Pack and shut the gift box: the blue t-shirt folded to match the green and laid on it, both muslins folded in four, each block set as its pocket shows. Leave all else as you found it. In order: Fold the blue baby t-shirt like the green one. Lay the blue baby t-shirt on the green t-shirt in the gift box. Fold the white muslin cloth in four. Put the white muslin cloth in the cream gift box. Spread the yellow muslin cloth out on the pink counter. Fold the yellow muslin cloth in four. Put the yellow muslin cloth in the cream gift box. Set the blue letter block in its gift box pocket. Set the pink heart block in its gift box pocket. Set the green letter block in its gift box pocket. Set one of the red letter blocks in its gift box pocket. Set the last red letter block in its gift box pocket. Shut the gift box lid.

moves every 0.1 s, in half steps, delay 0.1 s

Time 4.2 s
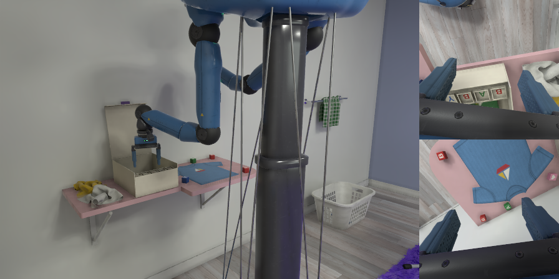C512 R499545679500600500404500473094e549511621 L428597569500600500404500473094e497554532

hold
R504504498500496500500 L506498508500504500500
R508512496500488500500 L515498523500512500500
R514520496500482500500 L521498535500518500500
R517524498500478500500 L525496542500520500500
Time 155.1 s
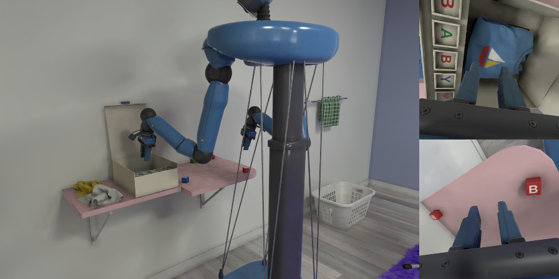C512 R550605684480594527526532409028e616583613 L416600614483596522439473574030e492584574

R501458496e477468522 L503456497e483454512
R503448497e471468526 L503446497e477452512
R503452497e473468524 L501452498e480452512
R501462498e476466519 L501460498e483454512
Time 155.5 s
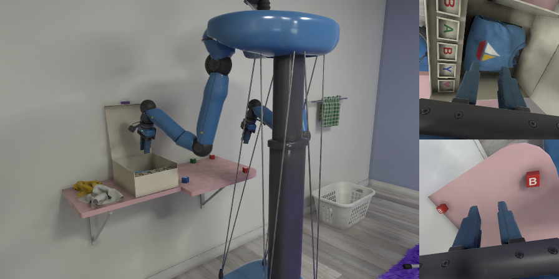C512 R550595684480594527526532409028e615574614 L416590614483596522439473574030e492575574

R501462498e478466521 L501460498e484454510
R503460497e477466522 L501458496e483454512
R503460497e477468522 L501460496e483454512
R503464497e477468522 L503462497e484454510
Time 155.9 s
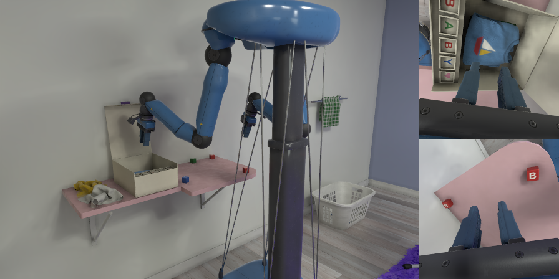C512 R550585684480594527526532409028e615565613 L416580614483596521439473574030e492566574

R503464497e477468522 L501462498e484454510
R501466496e478466521 L501466498e484454510
R500476497e480468518 L503476497e488458508
hold
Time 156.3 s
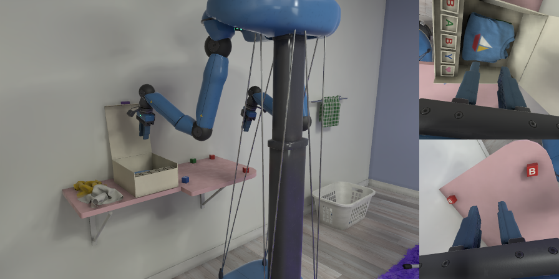C512 R550578684480594527526532409028e616556613 L416573614484596521439473575030e493557573

hold
R503502497
hold
hold
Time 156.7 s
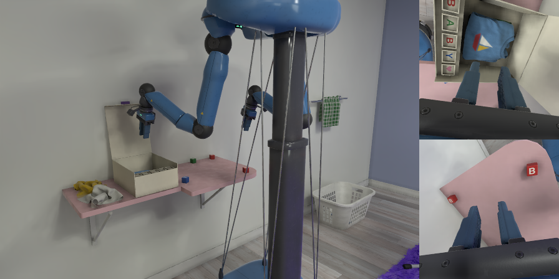C512 R550578684480594527526532409028e616555613 L416573614483596521439473575030e493557573

R489506494498502499500 L513504503
R478512489495504496500 L525508510498500499500
R469516487494506495500 L533510514497500497500
R463518488492506494500 L539512516495498496500
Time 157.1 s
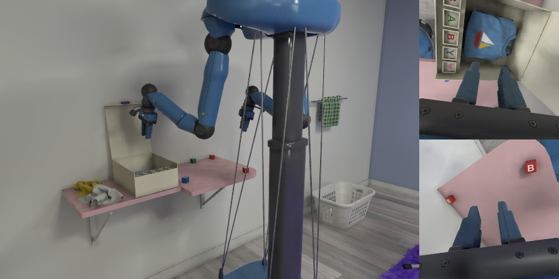C512 R546580683483595525524529407028e614557617 L421574616484597520439474575030e496557573

R457520486494508492500 L543514517495498496500
R453520485492508491500 L546514520497498495500
R451522484489508491500 L549516519497498495500
R450522482489510491500 L550518521495498496500
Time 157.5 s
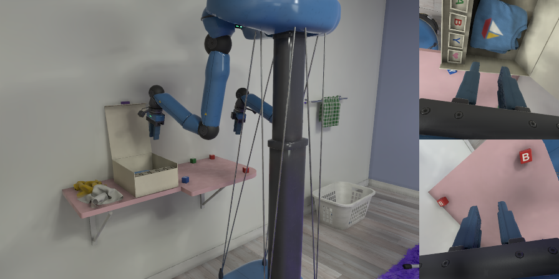C512 R536584680491598519520521404028e606559626 L430577621487598517437479574030e501558572

R448522481489510491500 L551518523494498495500
R447524483489510491500 L549518525495498493500
R446524484489510491500 L549518525497498495500
R449522484491508492500 L549518525497496495500
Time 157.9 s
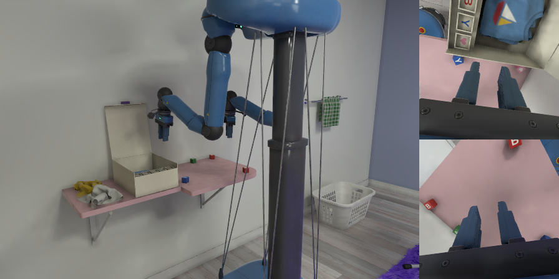C512 R524589677499599512513512402028e593559633 L441581627490599512435484574030e505559572

R451520484491508492500 L551518526497496495500
R454520483491508492500 L553520530498496493500
R457518486492508494500 L556522533498496493500
R463516488492508494500 L557524534498496493500
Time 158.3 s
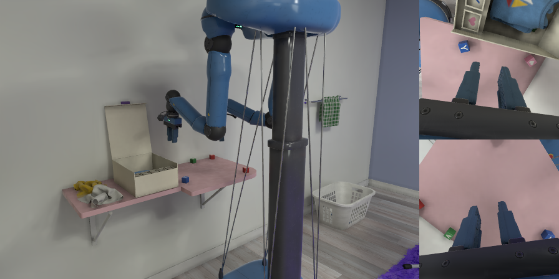C512 R513593674506600505508505400028e582558638 L452585634494599509432489572030e508559571

R469514487494506495500 L561526537499494492500
R475512490495504496500 L561526537500494490500
R484508492497502497500 L558526537500494490500
R491504495498502499500 L556524536500494490500
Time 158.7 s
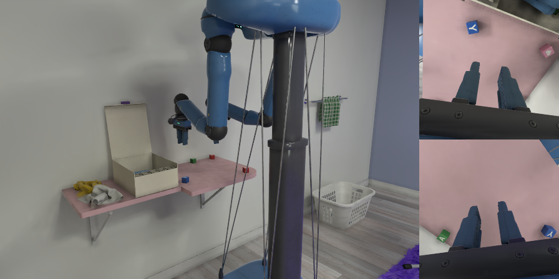C512 R507596673510599501504501400028e576556640 L465591642500600508428495569030e509559571

R497504497 L553522533501494493500
R500502497 L548520529501496493500
L541518523501496493500
L532514518501496493500
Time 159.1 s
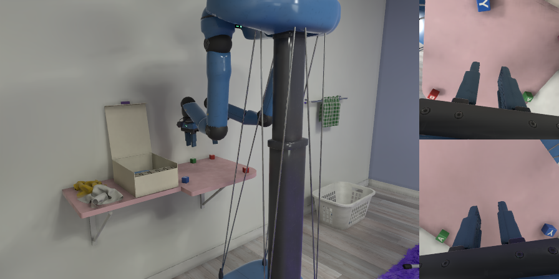C512 R506596672510599501504500400028e575556640 L475595649505600508425499566030e509559572

L518508510
hold
hold
hold
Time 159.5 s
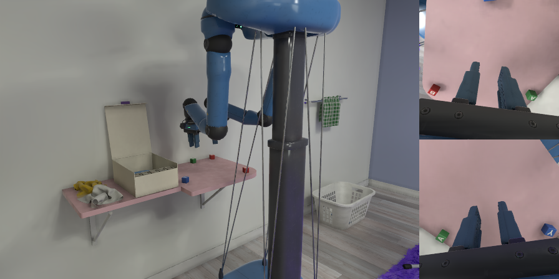C512 R506596672510599501504500400028e575556640 L477596651507599508424500566030e509559573

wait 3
R501500498
hold
R503500497
hold
hold
B500503500
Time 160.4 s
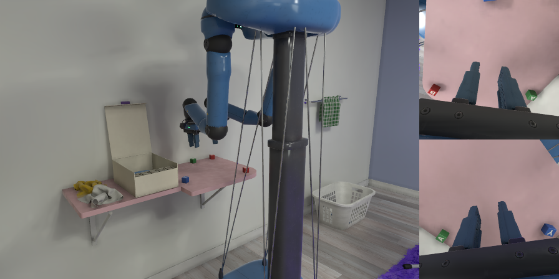C512 R506596672510599501504500400028e575556640 L477596650507599508425500566030e509559573

B501508500
B501515500
L498502496 B502521500
B502526500
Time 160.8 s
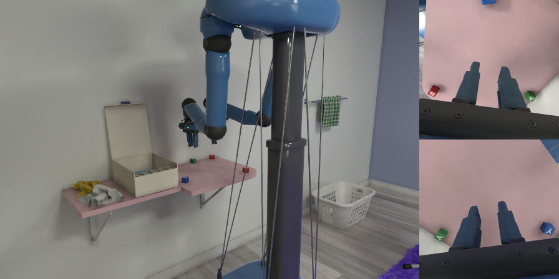C512 R503596670510600501504500400028e570556637 L474596648507599508425500566030e504559570

B503532500
B503537500
B503541499
B503546499
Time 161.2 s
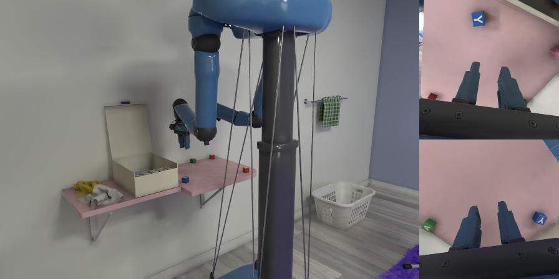C512 R490596662510599501504500400028e557556628 L461596640507599508425500566030e490559561

B504550500
B505554500
B505557500
B505560499
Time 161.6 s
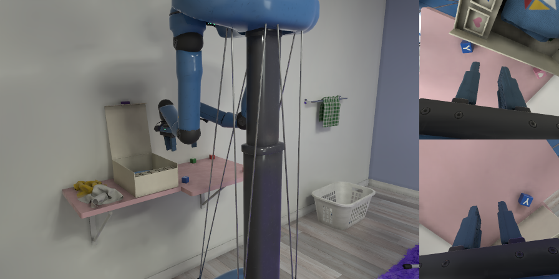C512 R471596650510599501503500400028e537556616 L442596628507599508425500566030e470559549

B505561499
B504562500
B505564500
B506565499
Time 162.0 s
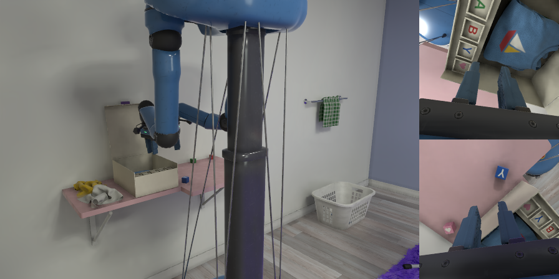C512 R450595633510600502503501400028e512555602 L421595611506599509425499566030e446558537

B507565499
B507564500
B505562500
B504561500
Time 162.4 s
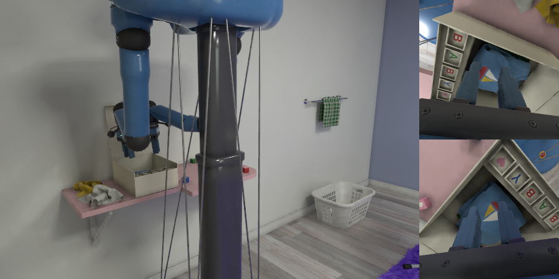C512 R423597622511599500503500400028e487555588 L393597600508599508425501566030e421558523

B503558499
B504555499
B504552500
B505548500
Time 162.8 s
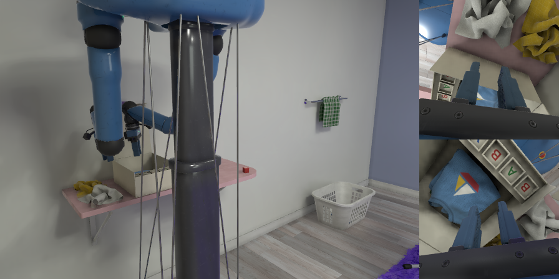C512 R403596606510599501503501400028e467555574 L374596585507599509425500566030e400558509

B504544500
B503539500
B502534500
B502528499
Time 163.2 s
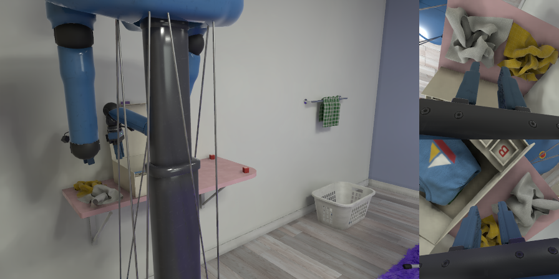C512 R387596597510599501503501400028e452555565 L357596575507599508425500566030e385558500

B502523499
B502518500
B501512500
hold
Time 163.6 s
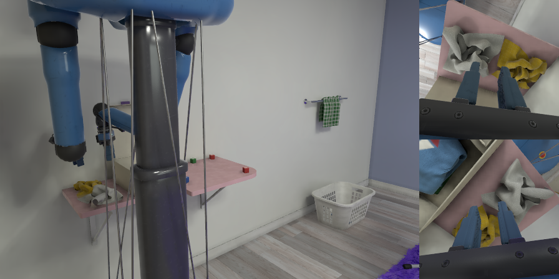C512 R379596592510599501503501400028e445555561 L349596570507599508425500566030e379558496

hold
hold
hold
hold
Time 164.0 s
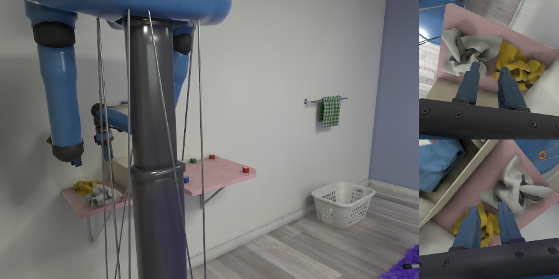C512 R379596592510599501503501400028e445555561 L350596570507599508425500566030e378558496

hold
R494512501 L497514500
R495526503500498500500 L497526503499500502500
R495536506 L501534506
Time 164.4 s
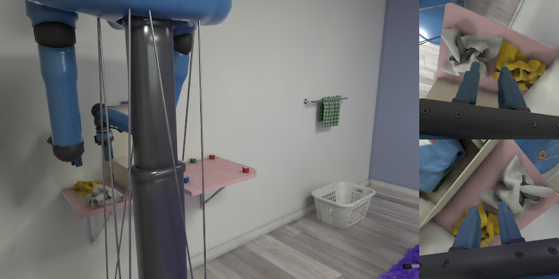C512 R378598592510599501503501400028e445555561 L349598570507599508425500566030e379558496

R494540508499496502500 L501538508499500502500
R492544509 L499544507
R490548510502496501500 L496546507499498502500
R488552508502496501500 L495550506497498503500
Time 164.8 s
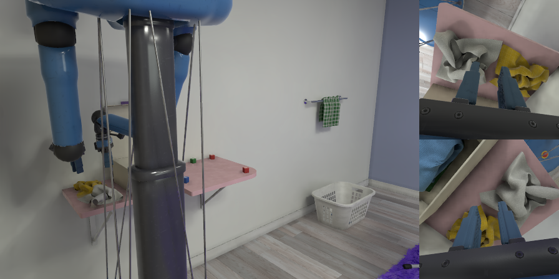C512 R377607594510600500506500400028e444555561 L349607572506600507425500566030e378558496

R489552507500496500500 L496550507
R491550508499496502500 L499550507499500502500
R492548509500496503500 L499550507499500502500
R494546508 L498546506499500502500
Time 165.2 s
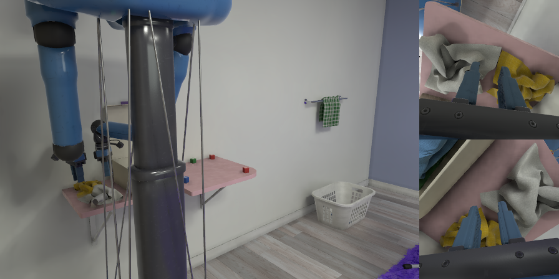C512 R374619596509600501509500400028e441554563 L348619574505600505424500566030e378558498

R495542506500498500500 L499542504499500502500
R495536503500498500500 L499538504
R495530503 L499534502
R499524502 L498528499
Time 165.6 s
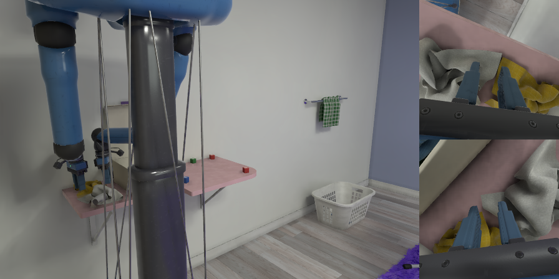C512 R373628597509600501510500401028e438552564 L348628575504600504424500566030e377558500

R500520500 L500524500
R501514498 L500520500
R500510500 L500516500
R500506500 L500508500
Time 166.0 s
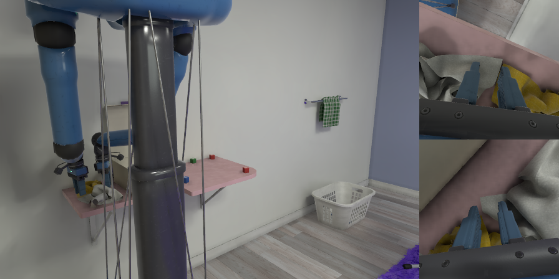C512 R373632597509600501510500401028e438552565 L348633575504600504425500566030e377558501

hold
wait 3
L500498500
R499498502
L500498500
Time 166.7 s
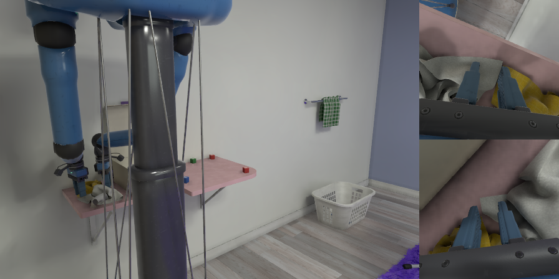C512 R373633597509600501510500401028e437552565 L348634575504600504424500566030e377558501

hold
hold
R503504500 L502504501
R503510500 L502508501
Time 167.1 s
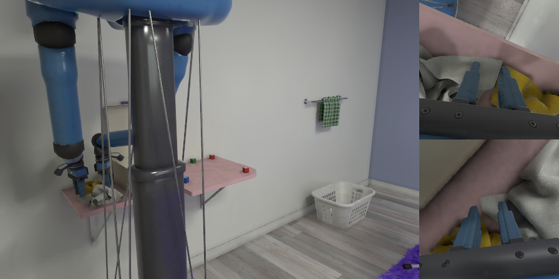C512 R373633597509600501510500401028e437552565 L348634575504600504424500566030e377558501

R503514500 L502512501
R500516500 L501514498
R501518498 L501514498
R501518498 L503514500
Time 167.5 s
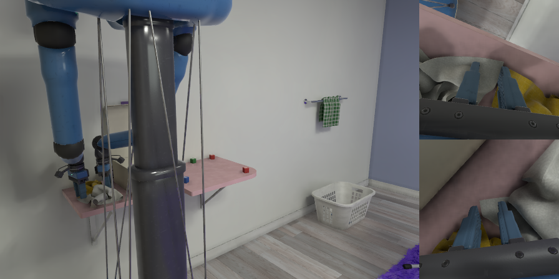C512 R373637597509600501510500401028e436551565 L348637575504600504424500566030e376558501

R503516500 L503514500
R503512500 L501510498
L500506500
R500502500
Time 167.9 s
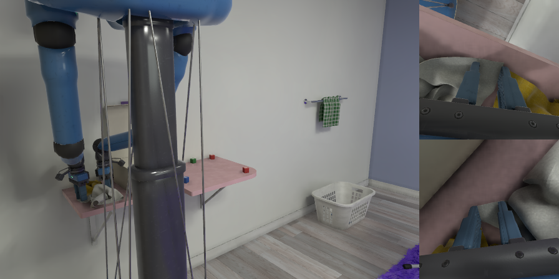C512 R373639597509600501510500401028e436551566 L348639575504600504424500566030e376557502

hold
hold
R500502500500500500497 L500500500500500500496
hold
L501500498
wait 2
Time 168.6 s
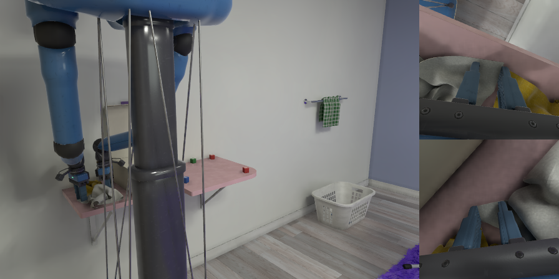C512 R373639597509600501510500401025e436551566 L349639575504600504424500566026e376557502

hold
R500502500500500500497 L500500500500500500496
R501502498
R501502498500500500496 L501500498500500500496
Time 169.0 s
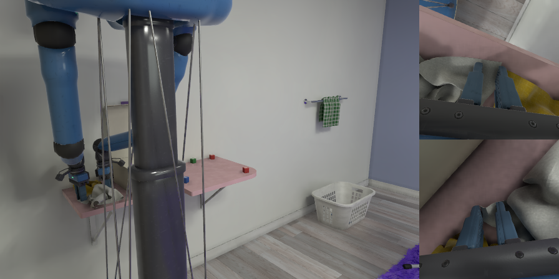C512 R373639597509600501510500401022e436551566 L349639575504600504424500566022e376557502

R501502496
R501502496500498500496 L503500500500500500497
R501502496 L503500500
R502502494500500500496 L503500497500500500496
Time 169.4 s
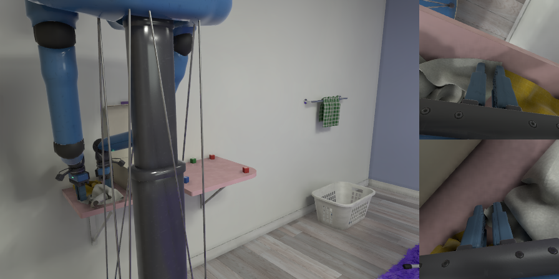C512 R373639596509600501511500401015e436551565 L349639574504600504424500565015e377558501

R502502494 L503500497
R502502494500500500497 L503500497500500500497
hold
R501502496501500498497 L501500498500500500497
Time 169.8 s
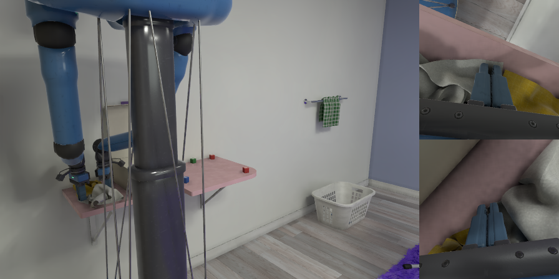C512 R374639595508600501511500401005e437552565 L350639574504600504424500565006e377558501

R501502496 L503500500
R503502497500500500505 L503500500500500500505
L501500498
R501502498
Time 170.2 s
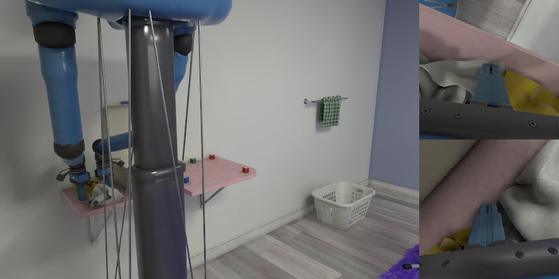C512 R374639595508600501511500401002e437552564 L350639574504600504424500565003e377558500

hold
R501502498500500500497 L500500500500500500497
hold
hold
R501502498498500499504 L500500500500500500504
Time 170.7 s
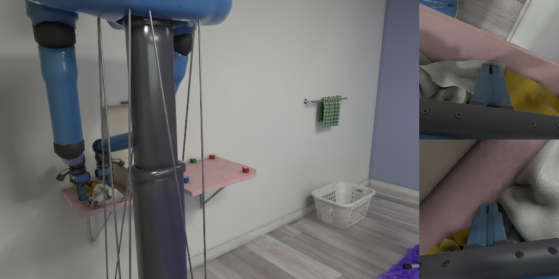C512 R374639595508600501511500401004e437552564 L350639574504600504424500565003e377558500

R501502498498500499504
R500502500500500500504
hold
L500500500500500500504
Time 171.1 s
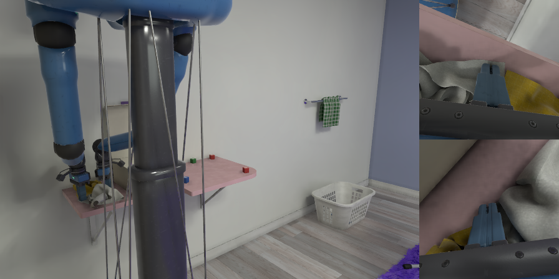C512 R374639595508600501511500401002e437552564 L350639574504600504424500566002e377558500

hold
hold
hold
hold
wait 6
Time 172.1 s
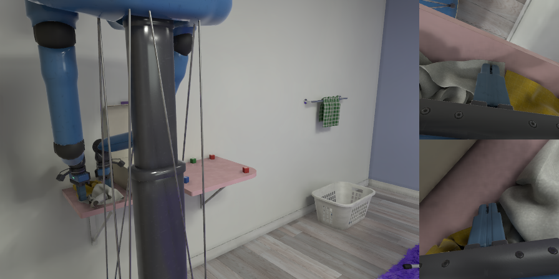C512 R374639595508600501511500401002e437552564 L350639574504600504424500566001e377558500

hold
hold
hold
hold
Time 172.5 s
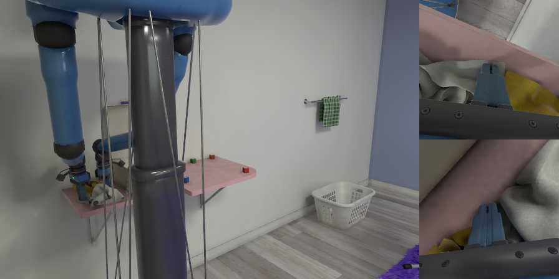C512 R374639595508600501511500401002e437552564 L350639574504600504424500566001e377558500

hold
hold
hold
hold
